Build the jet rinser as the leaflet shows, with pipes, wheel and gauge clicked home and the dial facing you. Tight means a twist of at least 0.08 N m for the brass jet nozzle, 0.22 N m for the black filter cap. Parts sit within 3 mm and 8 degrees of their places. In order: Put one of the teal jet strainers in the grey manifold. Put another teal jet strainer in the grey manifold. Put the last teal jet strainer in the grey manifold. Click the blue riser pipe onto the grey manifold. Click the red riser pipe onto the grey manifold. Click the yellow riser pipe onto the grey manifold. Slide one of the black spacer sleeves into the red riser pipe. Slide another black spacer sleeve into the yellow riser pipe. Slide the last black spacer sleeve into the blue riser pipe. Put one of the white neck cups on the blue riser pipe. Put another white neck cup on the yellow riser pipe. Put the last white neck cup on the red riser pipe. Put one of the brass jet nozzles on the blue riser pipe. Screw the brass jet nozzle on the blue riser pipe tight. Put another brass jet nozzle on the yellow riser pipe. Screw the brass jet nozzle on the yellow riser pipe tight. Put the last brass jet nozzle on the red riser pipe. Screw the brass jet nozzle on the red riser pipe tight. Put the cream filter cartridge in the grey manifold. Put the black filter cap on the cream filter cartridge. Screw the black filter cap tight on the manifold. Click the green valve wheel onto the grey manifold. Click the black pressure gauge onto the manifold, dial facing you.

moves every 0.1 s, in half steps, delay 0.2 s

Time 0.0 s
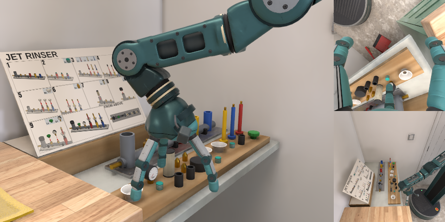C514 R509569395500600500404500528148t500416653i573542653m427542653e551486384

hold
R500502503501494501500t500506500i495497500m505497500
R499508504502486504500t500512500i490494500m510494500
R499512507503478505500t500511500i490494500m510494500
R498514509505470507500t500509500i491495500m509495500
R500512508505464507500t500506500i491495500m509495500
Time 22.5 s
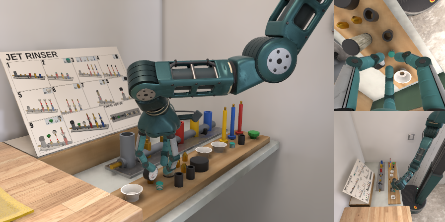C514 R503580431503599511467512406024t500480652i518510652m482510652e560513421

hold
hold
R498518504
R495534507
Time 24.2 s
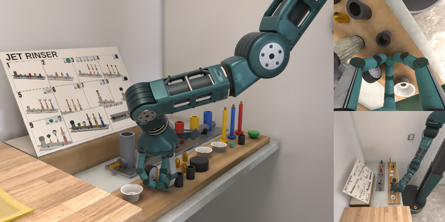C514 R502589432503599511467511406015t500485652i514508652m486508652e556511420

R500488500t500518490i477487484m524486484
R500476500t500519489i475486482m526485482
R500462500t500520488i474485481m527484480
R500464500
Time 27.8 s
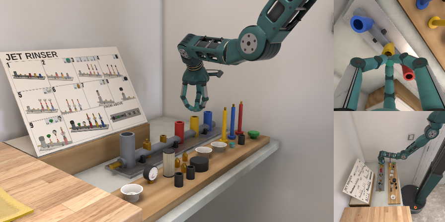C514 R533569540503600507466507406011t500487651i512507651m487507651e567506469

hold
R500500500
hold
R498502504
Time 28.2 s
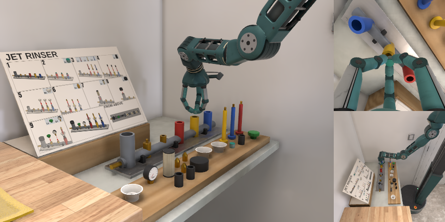C514 R533570539503600507466508406011t500487651i512507651m487507651e567506469

R495502509
R495502509
hold
hold
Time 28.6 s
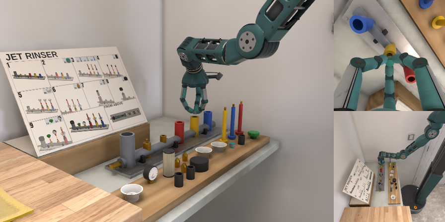C514 R532570541503600507466508406011t500487651i512507651m487507651e566505470

hold
R499506498
R499512498
R500514500
R500512500
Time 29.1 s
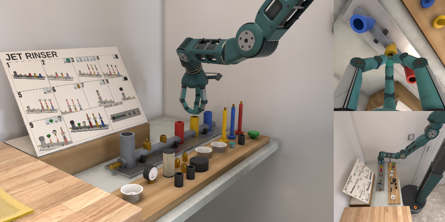C514 R532572541503600507466508406011t500487651i512507651m487507651e566505470

R500510500
R500508500
hold
hold
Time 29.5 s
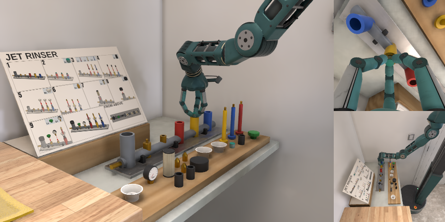C514 R532574541503600507466508406011t500487651i512507651m487507651e565505470

hold
Rt500510495i486492492m515492492
Rt500501500i499500500m501500500
Rt500499500i501500500m499500500
Rt500499500i501501500m499501500
Rt500498499i501501499m499501499
Rt500498500i502501500m498501500
Rt500493500i506503500m494503500
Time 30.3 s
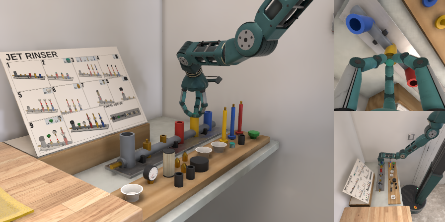C514 R532574541503600507466508406016t500484652i514508652m486508652e565505470

Ri507504501m493504501
Ri508504501m492504501
Rt500498501i503501501
Rt500499501m500500501
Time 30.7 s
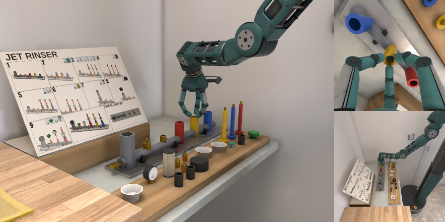C514 R532574541503600507466508406028t500478652i520511652m480511652e565505470

Ri499499500
hold
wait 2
R503476497t500502499i498499499m502499499
R506450492t500507497i493496497m508495496
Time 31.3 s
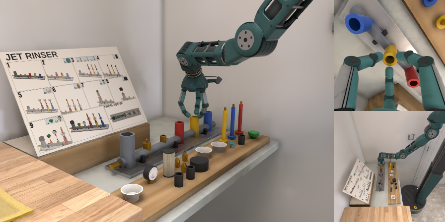C514 R532574541503600507466508406031t500477653i521512652m479512653e565505470

R523432475500500503500t500502499i499499499m502499499
R541428458498500504500t500505498i493496497m507496497
R559436443498500504500t500497502i502501502m497502502
R565446435500500506500
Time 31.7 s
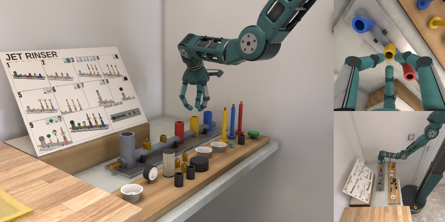C514 R533566539503600508466508406021t500481651i517510650m484509650e568508467

R572462427500500506500
R572472424497500505500
R573482423497500505500t500499500
R569494421498500507500
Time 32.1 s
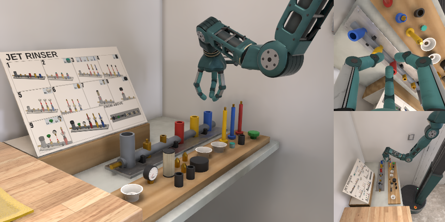C514 R548553524498600508465506406026t500478653i519511652m481511652e583519452

R560516426498500510500
R544538434496498511500
R521566454498498510500
R504590471499500508500
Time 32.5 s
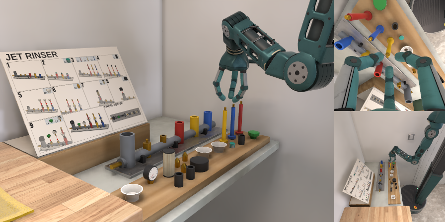C514 R561554509491599506465503406027t500478652i519511652m481511652e595523437

R497604484498500507500
R496602493500500506500
R497584497
R500562497
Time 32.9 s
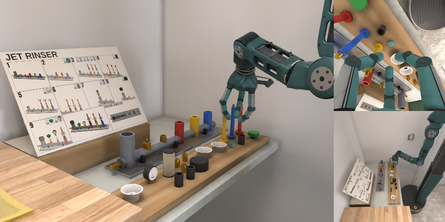C514 R562569503486599505466500406027t500478652i519511652m481511652e600524430

R500532500
hold
hold
hold
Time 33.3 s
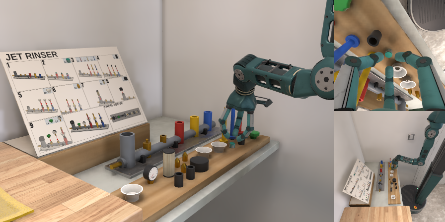C514 R562583503485599505466500406027t500478652i519511652m481511652e601524428

hold
R498516504
R498532507
R500536506
R500526503
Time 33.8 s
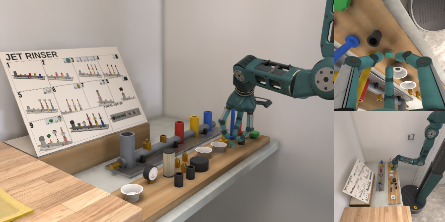C514 R561585503485599505466500406027t500478652i519511652m481511652e600524429

R500514500
hold
hold
hold
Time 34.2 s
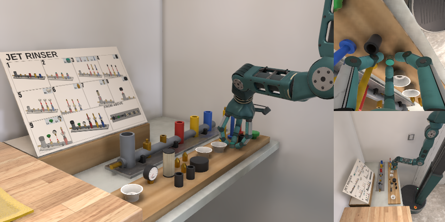C514 R561589504485599505466500406027t500478652i519511652m481511652e600524430

Rt500505500i496498500m504498500
hold
Rt500505500i496498500m504498500
hold
Rt500509496i489493494m511493494
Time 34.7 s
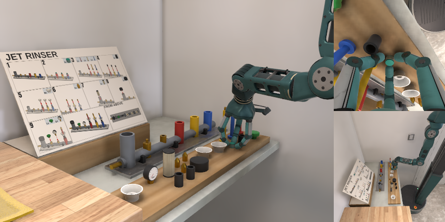C514 R561589504485599505466500406021t500481653i517510652m483510652e600524429

Rt500502500i498499500m502499500
Rt500507497i491495496m509495496
Rt500517491i479488486m521488486
Rt500525484i469482475m531482475
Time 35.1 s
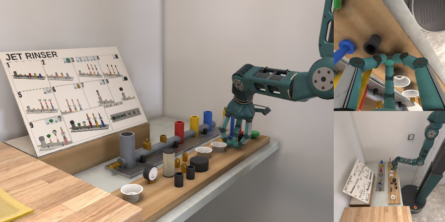C514 R561589504485599505466500406015t500484652i514508652m486508652e600524429

Rt500522486i472484479m527484479
R500494500t500521488i474485481m526485481
R500488500t500521487i473484480m527484480
R500476500t500522486i472484478m528484478
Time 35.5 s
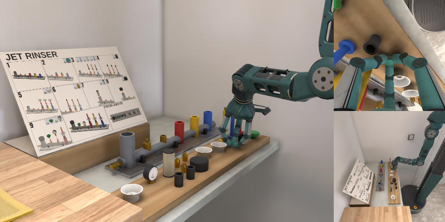C514 R561589504485599505466500406011t500486651i512507651m488507651e600524429

R500464500
R500464500
R500480500t500523486i471483477m529483478
Rm529483477
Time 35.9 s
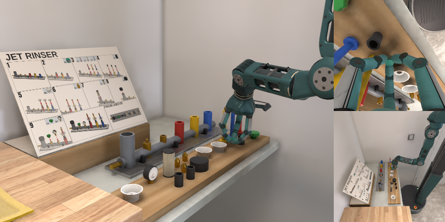C514 R561585504485599506466500406011t500486651i512507651m488507651e600524429

hold
hold
R507478502
R518454503499502498500
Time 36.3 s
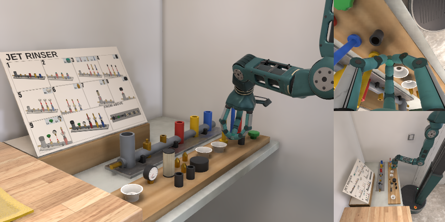C514 R561582504485599505466500406011t500486651i512507651m488507651e600524429

R536432506499506498500
R552424512499510496500
R554420527499512496500
R546422545499512496500
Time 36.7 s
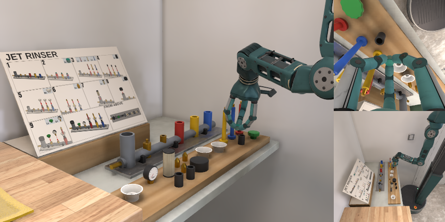C514 R568570505486599506462500407011t500486651i512507651m488507651e601524429

R521434566498512494500
R494444580498512494500
R471456590498510494500
R458464590499510496500
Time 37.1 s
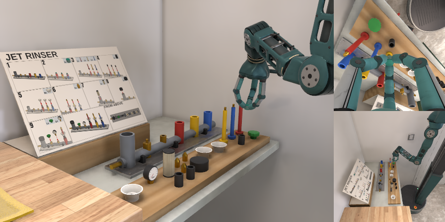C514 R573556517490599505455500411011t500486651i512507651m488507651e595523442

R450472589500508497500
R446478588500508497500
R441484586500506497500
R440488587500506497500
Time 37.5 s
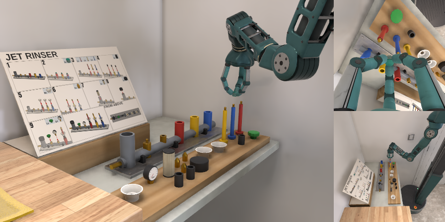C514 R564550535493600505449501414011t500486651i512507651m488507651e585516461

R439494585502506499500
R442502580500506500500
R455514561500504500500
R471520540
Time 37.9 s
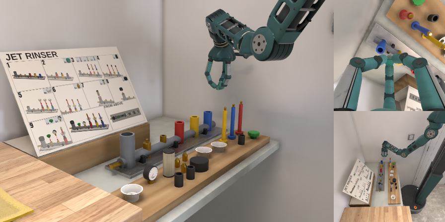C514 R551549553495600505446501416011t500486651i512507651m488507651e575504478

R487518516
hold
R502502499
R500500500
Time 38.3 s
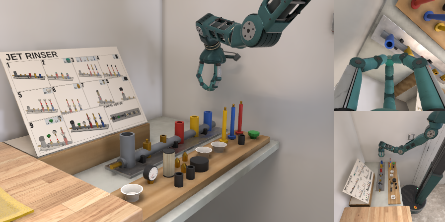C514 R547552558495600505445501417011t500486651i512507651m488507651e572499482

hold
hold
R500510500e500510500
R502526499e500526500
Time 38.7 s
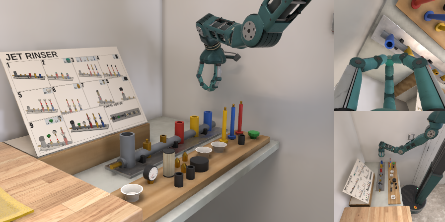C514 R547552558495600505445501417011t500486651i512507651m488507651e572499482

R502544499e500540500
R500552500e500544500
R498552501e500544500
R498546501e500544500
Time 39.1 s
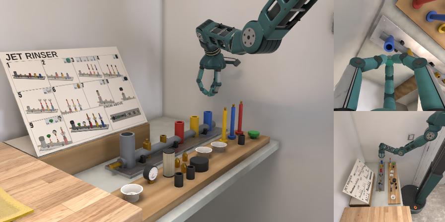C514 R547560558495600505445501417011t500486651i512507651m488507651e572506482

R500544500e500544500
R500536500e500544500
R500520500e500536500
R500506500
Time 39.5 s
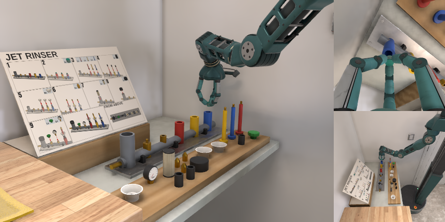C514 R547568558495600505445501416011t500486651i512507651m488507651e572512482

hold
hold
hold
R497510503
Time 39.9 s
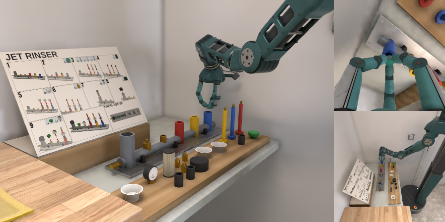C514 R547570558494600505445501417011t500486651i512507651m488507651e572517482

R495518507
R497518505
R498514501
R500510500
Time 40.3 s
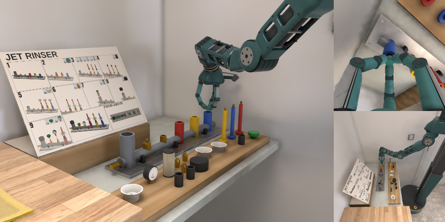C514 R547572559495600505445501417011t500486651i512507651m488507651e571516483

R500508500
R500504500
hold
hold
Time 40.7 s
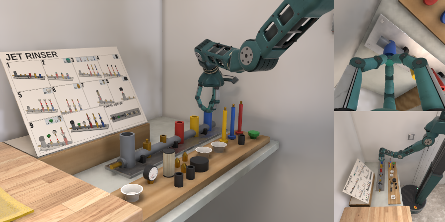C514 R547574559495600505445501416011t500486651i512507651m488507651e571516483

Rt500512494i484491490m516491491
Rt500501500i499500500m501500500
Rt500499500i501500500m499500500
Rt500499500i501501500m499501500
Rt500499499i502501500m499501499
Rt500498499i502501500m499501499
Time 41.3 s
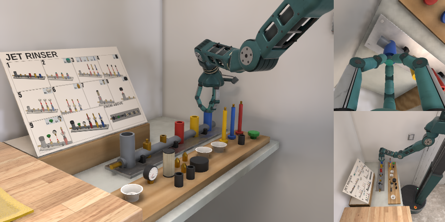C514 R547574559495600505445501416015t500484652i514508652m486508652e571516483

Rt500494500i506504501m495503500
Rt500493501i508505501m495503501
Rt500495501i509505501
Ri504502501
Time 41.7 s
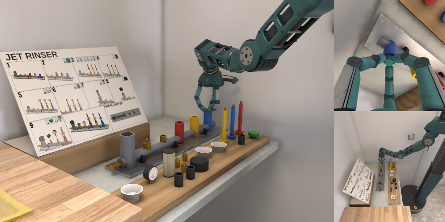C514 R547574559495600505445501417022t500480651i516509651m483510651e571516483

Ri500500501
hold
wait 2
R505478491499496498500t500502499i496498498m502499499
R513454476499490498500t500510496i485491493m513492494
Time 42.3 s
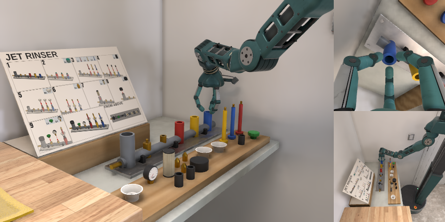C514 R547574559495600505445501417030t500477652i521512653m480512652e571516483

R526440450499482498500t500502499i496497498m503498499
R539438428497474497500t500510496i487492493m513493493
R546440415496468495500t500496503i507504504m494503504
R549446412495466494500i507504504
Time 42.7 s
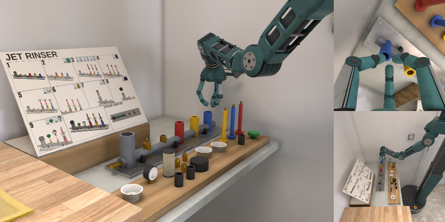C514 R550565552495600504453501412015t500482650i512507649m487508649e576524476

R549456409495464494500
R548468410496464493500m496502501
R537488429498472494500
R525504453497482497500
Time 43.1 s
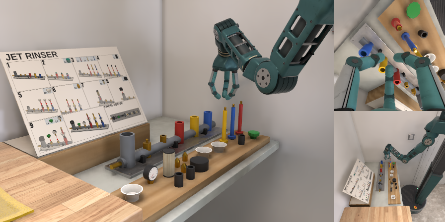C514 R560554534498600502475501403024t500479653i518510652m482510653e583532464

R513510476496490498500
hold
hold
hold
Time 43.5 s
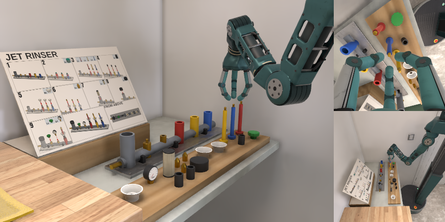C514 R565555525500600500487500401026t500479653i518511653m482511652e586535459

R500510503
R500524506
R500544506
R500560503
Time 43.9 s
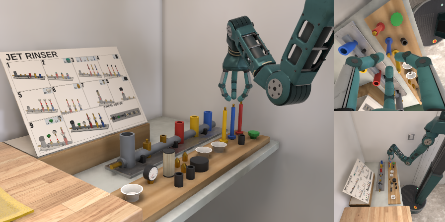C514 R565556526501600500487500401026t500479653i518511653m482511652e586535459

R500578500
R500586500
R500578497
R502560499
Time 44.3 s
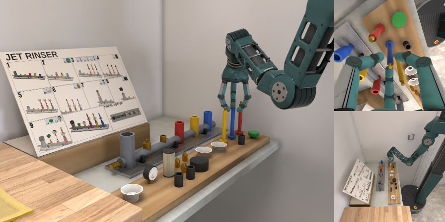C514 R565567526501600499487499401026t500479653i518511653m482511652e588537455

R500542500
R500530500
R500516500
hold
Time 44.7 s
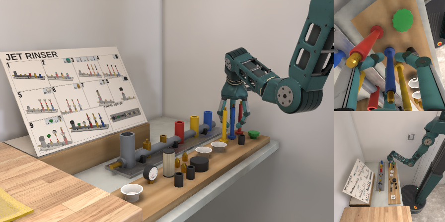C514 R565581526501600499487500401026t500479653i518511653m482511652e590538451

hold
hold
Rt500506500i495497500m504498500
hold
Rt500506500i495497500
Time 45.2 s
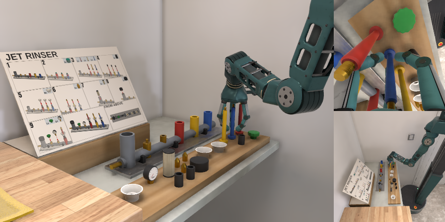C514 R565582526501600500487500401025t500479653i518511653m482511652e590538451

Rt500506500i495497500m504498500
Rt500506500i495497500m504498500
Rt500506499i495497499m504498500
Rt500507497i491495495m508496496
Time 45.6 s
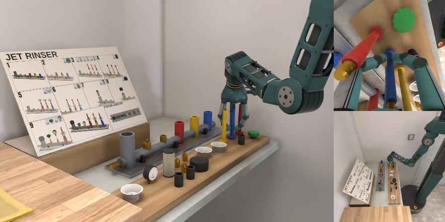C514 R565582526501600500487500401012t500487653i513507653m486508652e590538451

Rt500519488i475486482m524486483
Rt500530478i463479465m537479467
Rt500533474i460477459m539477461
R500494500t500531476i461478460m539478462
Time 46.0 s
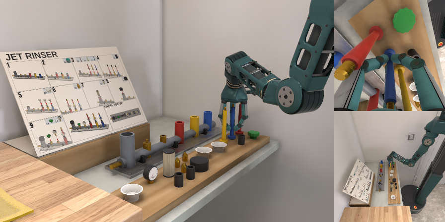C514 R565582526501600500487500401008t500490652i511506653m487507652e590538451

R500488500
R500476500
R500464500i461478461
R500464500
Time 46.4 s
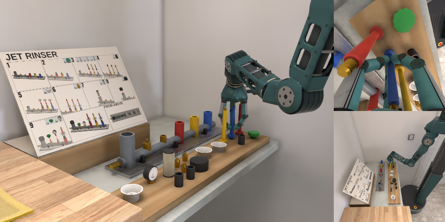C514 R565580526501600500487500401006t500492651i510506652m488507651e590538451

R500480500
hold
hold
hold
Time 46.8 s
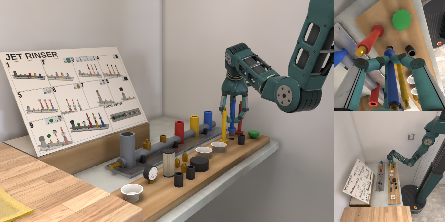C514 R565575526500600500487500401006t500492651i510506652m488507651e589538452

R493478514500506500500
R483458530500514500500
R471444556500524500500
R462444573497532500500
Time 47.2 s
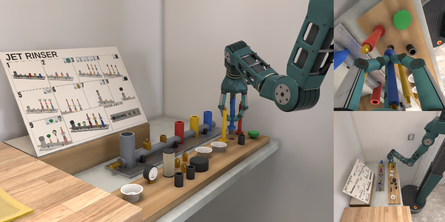C514 R563571529500600500482500402006t500492651i510506652m488507651e587536456

R454448585497538500500
R453456587497538500500t500530478i460479461m539479462
R456464584499538498500i460479461m539479462
R459472582500536500500i460479461m539479462
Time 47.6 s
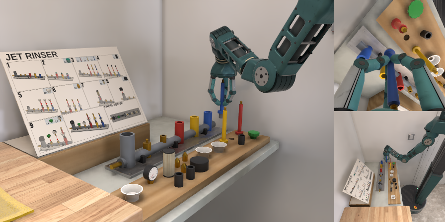C514 R555561545500600498459498409006t500492651i510506652m488507651e576525475

R466490565500530500500i460479461m539479462
R476508546498522501500i460479461m539479462
R487518522i460479461m539479462
R496518508500504500500i460479461m539479462
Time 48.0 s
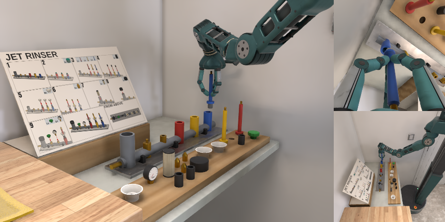C514 R547558558500600497440497420006t500492651i510506652m488507651e568509489

R502512499i460479461m539479462
Ri460479461m539479462
Ri460479461m540479462
Rt500529478i460479461m540479462
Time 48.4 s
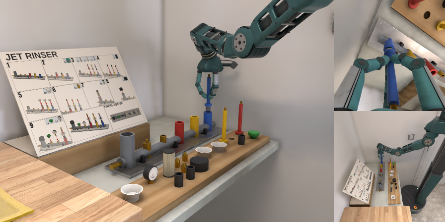C514 R547561559500600497439497421006t500492651i510506652m488507651e568507489

Ri460479461m540479462
R498504501i460479461m540479462
R498508501i460479461m540479462
R498512501i460479460m540479462
R500516500i460480460m540479462
